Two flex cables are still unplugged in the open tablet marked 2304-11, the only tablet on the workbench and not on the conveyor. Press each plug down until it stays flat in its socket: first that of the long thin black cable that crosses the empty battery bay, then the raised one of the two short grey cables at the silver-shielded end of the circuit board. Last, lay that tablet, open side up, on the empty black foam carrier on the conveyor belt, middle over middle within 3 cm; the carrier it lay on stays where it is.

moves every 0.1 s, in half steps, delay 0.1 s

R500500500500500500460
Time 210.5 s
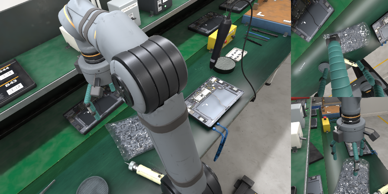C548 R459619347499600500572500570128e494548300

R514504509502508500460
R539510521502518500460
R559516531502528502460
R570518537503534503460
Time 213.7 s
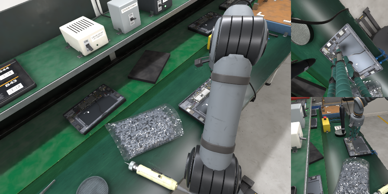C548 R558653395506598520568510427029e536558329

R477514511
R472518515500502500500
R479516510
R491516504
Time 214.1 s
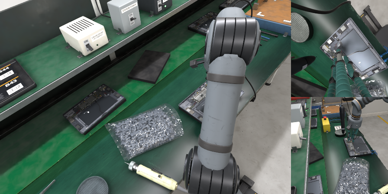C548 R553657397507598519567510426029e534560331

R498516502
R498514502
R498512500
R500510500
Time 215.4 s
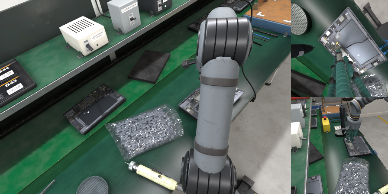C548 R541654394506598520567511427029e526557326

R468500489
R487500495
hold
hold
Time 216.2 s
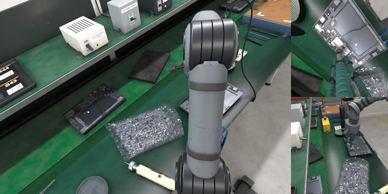C548 R532656391506598520567510426029e521556325

R491520496
R500518500
R500516500
hold
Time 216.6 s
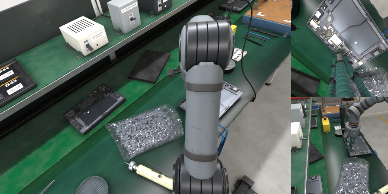C548 R531659390506598520567511426029e520557325

R500508500
hold
hold
R504486499503500503500
R511468494504498509500
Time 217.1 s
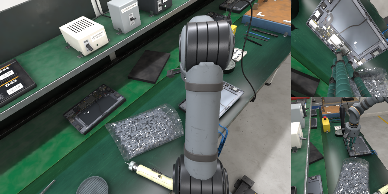C548 R531658390505598520567511426029e521556324

R525470487507498516500
R539486480510498521500
R555498471513496525500
R565500463512496529500
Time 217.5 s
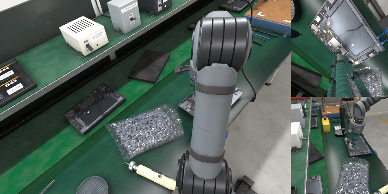C548 R540654385491596527566526429029e531552318

R571500462512498531500
R567502465512496529500
R555502471511496525500
R542502476508498518500
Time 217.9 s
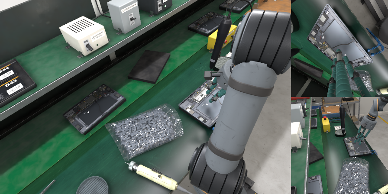C548 R554655378471589535560546434029e548551315

R523500487506498509500
R509500496501500504500
hold
hold
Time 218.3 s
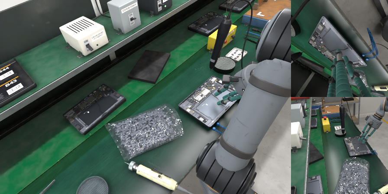C548 R558655376467587537557550435029e553552315

hold
R505514497
R509528496
R509526496
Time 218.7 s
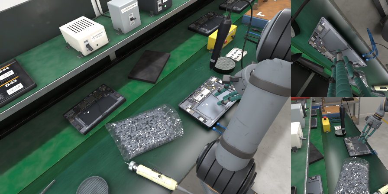C548 R558657375467587537558550435029e555553316

R505518495
R508508490
R514504483
R517504479500502500500
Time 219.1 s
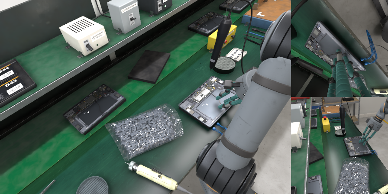C548 R560660374467586538558550435029e557554316

R519504478
R519504479
R518502481
R511502486
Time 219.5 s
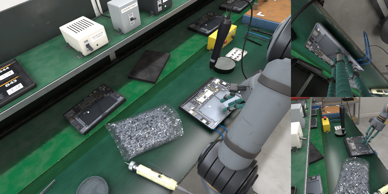C548 R564660370467586538557551435029e559553314

hold
hold
hold
R500490500507500508500
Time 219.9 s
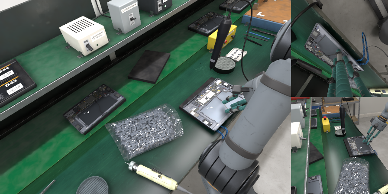C548 R565660369467586538557550435029e559553314

R502478498515500515500
R508478491522500521500
R511484486526500524500
R518492483528500524500
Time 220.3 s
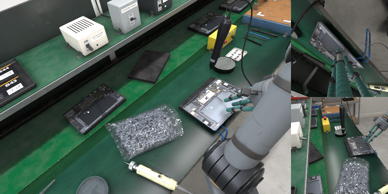C548 R566656366454572552547570446029e568554310

R521498480528500524500
R521502478528500524500
R521502478528500524500
R519506479528498524500
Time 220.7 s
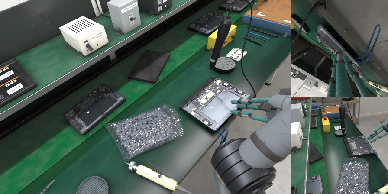C548 R570656362444553564535585460029e588563306

R516510483528498524500
R511516488526500524500
R506522493526502522500
R501528496526502522500
